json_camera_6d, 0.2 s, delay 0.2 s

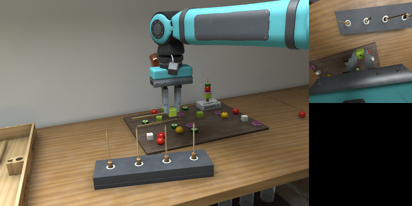R 50 15 776, 4 95 32, -97 12 -22, 22. Base. Camera 419, -5 -95 -32
{"arm": {"position": [0.050, 0.015, 0.776], "rotation": [0.247, 0.302, -0.921, -0.968, 0.120, -0.221], "gripper": 0.022}, "base": [0.000, 0.000, 0.000]}

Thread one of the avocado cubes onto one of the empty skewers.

{"arm": {"position": [0.094, 0.013, 0.700], "rotation": [0.117, 0.315, -0.942, -0.992, 0.086, -0.095], "gripper": 0.019}, "base": [0.000, 0.000, 0.000]}
